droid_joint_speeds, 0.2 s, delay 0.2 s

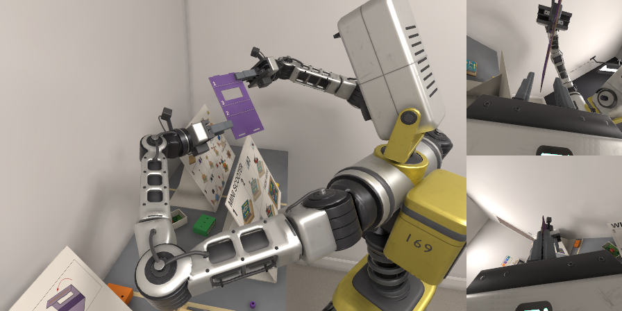R joints 101 28 -82 75 -10 44 153, 514 58 492, -1 100 0, 76 0 -65, 1. L joints 59 69 -45 102 -18 62 -30, 423 179 392, 4 -100 -1, -77 -4 64, 40. Torso joints 457. Base. Camera -128 605 710, 66 -56 -50, -63 -77 3

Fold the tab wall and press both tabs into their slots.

[0.00, -0.01, 0.00, -0.01, 0.00, 0.01, 0.00, 0.99, 0.01, -0.01, 0.00, -0.02, -0.01, 0.02, 0.01, 0.64, 0.000, 0.000, 0.000, 0.00]
